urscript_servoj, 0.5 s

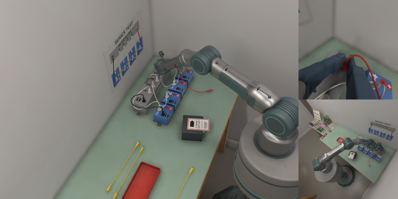R joints 14 77 56 -84 38 -63, 804 -346 106, 35 -72 -60, -90 -44 0, 10. Torso joints 312. Camera -12 893 1447, 41 -52 -75, -83 -56 -7
servoj([0.2383, 1.3499, 0.9861, -1.4576, 0.6706, -1.0932])
rq_move(226)
set_torso([0.312])

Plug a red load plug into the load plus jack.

servoj([0.2388, 1.3418, 0.9951, -1.4563, 0.6678, -1.0929])
rq_move(192)
